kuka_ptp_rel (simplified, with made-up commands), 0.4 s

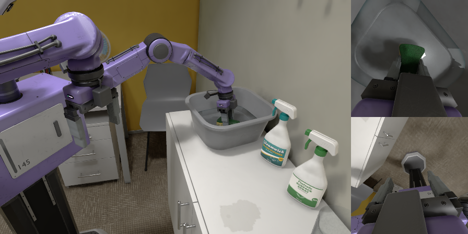R joints 141 13 82 89 101 117 -144, 357 36 378, 0 0 -100, 0 -100 0, 94. L joints 135 42 -33 66 28 -56 -50, 462 677 66, 22 -1 -98, -9 -100 -1, 43. Torso joints 747. Camera 755 -267 712, -44 71 -54, 85 52 0

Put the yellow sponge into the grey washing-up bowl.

R: PTP_REL {A1 -0.01, A2 -0.16, A3 -0.02, A4 -0.16, A5 -0.01, A6 0.04, A7 -0.04}
L: PTP_REL {A1 -0.16, A2 0.11, A3 0.11, A4 -0.23, A5 0.02, A6 -0.12, A7 0.04}
L: GRIP(42.0)
